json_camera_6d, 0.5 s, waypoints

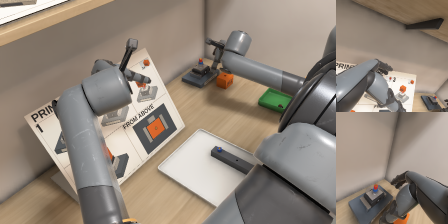R 187 -199 1151, -28 53 80, 29 -74 60, 88, tips 17 -6 124, 28 99 125, 6 99 125, -13 40 66. L -105 -95 729, 44 -5 90, 86 30 -40, 96, tips 17 13 122, 29 -106 123, 6 -107 125, -18 -107 121. Base. Camera 684, -7 -78 -63
{"right": {"position": [0.187, -0.199, 1.151], "rotation": [-0.914, -0.402, -0.051, 0.293, -0.744, 0.601], "gripper": 0.088, "thumb": [0.017, -0.006, 0.124], "index": [0.028, 0.099, 0.125], "middle": [0.006, 0.099, 0.125], "ring": [-0.013, 0.040, 0.066]}, "left": {"position": [-0.105, -0.095, 0.729], "rotation": [0.255, -0.951, -0.175, 0.864, 0.305, -0.402], "gripper": 0.096, "thumb": [0.017, 0.013, 0.122], "index": [0.029, -0.106, 0.123], "middle": [0.006, -0.107, 0.125], "ring": [-0.018, -0.107, 0.121]}, "base": [0.000, 0.000, 0.000]}

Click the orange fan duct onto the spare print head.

{"right": {"position": [0.271, -0.147, 1.126], "rotation": [-0.529, -0.826, -0.195, 0.634, -0.538, 0.555], "gripper": 0.088, "thumb": [0.017, -0.005, 0.124], "index": [0.028, 0.098, 0.125], "middle": [0.006, 0.098, 0.125], "ring": [-0.013, 0.040, 0.067]}, "left": {"position": [-0.105, -0.095, 0.729], "rotation": [0.254, -0.951, -0.174, 0.864, 0.304, -0.401], "gripper": 0.096, "thumb": [0.017, 0.013, 0.122], "index": [0.029, -0.106, 0.124], "middle": [0.006, -0.107, 0.125], "ring": [-0.018, -0.107, 0.121]}, "base": [0.000, 0.000, 0.000]}
